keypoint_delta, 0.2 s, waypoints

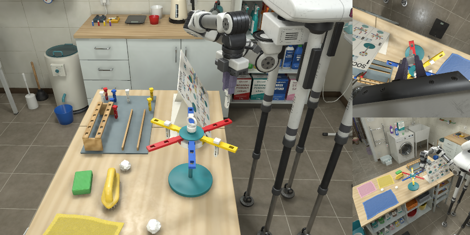R 172 517 922, -1 100 0, 52 0 -86, 19. Base. Camera 1741, 0 57 82, 100 1 0

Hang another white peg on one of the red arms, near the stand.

R500500501510499483491499515 B527538472
